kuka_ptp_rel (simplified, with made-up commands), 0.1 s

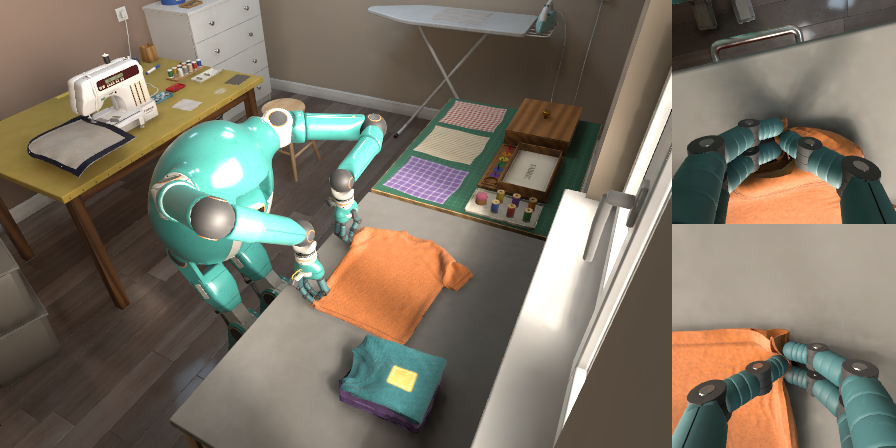R joints 135 56 -122 122 -92 49 89, 439 -129 16, 11 0 -99, -99 0 -11, 0, tips 0 -5 141, 12 7 144, -12 7 144. L joints 93 62 -72 128 -102 91 163, 393 158 16, 3 10 -99, 25 96 11, 0, tips 0 5 141, 12 -9 144, -12 -9 144. Torso joints 392. Base. Camera 1032 -913 1066, -42 66 -62, 86 51 -5

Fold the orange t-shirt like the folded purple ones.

R: PTP_REL {A1 0.03, A2 -0.29, A3 -0.02, A4 -0.08, A5 -0.16, A6 0.14, A7 0.29}
L: PTP_REL {A1 -0.08, A2 0.09, A3 -0.01, A4 0.03, A5 -0.06, A6 -0.06, A7 -0.06}
L: SET_middle({middle_x 0.0, middle_y 1.2, middle_z -0.4})
